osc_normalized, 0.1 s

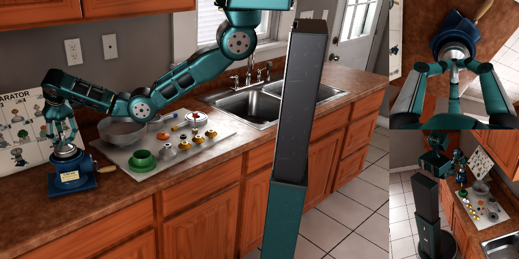R 649 133 180, -1 0 -100, -76 65 1, 8, tips 0 -12 150, 11 6 150, -11 6 151. Base. Camera -73 959 752, 26 -85 -46, -96 -29 1

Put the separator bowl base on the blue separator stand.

[0.000, 0.002, -0.029, 0.000, 0.000, 0.000, 0.62, 0.000, 0.000, 0.000, 0.000, 0.000, 0.000, 0.000, 0.000, 0.000, 0.000, 0.000, 0.000]
